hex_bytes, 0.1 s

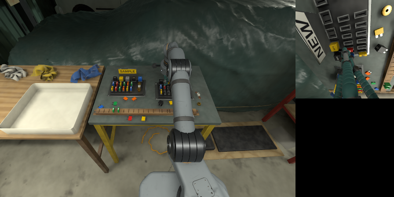R 128 688 752, 0 98 18, 50 16 -85, 2. Base. Head 0 49. Camera 756, 0 75 66, 100 0 0

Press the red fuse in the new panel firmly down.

7F980B81B800800800FD7800800800800800
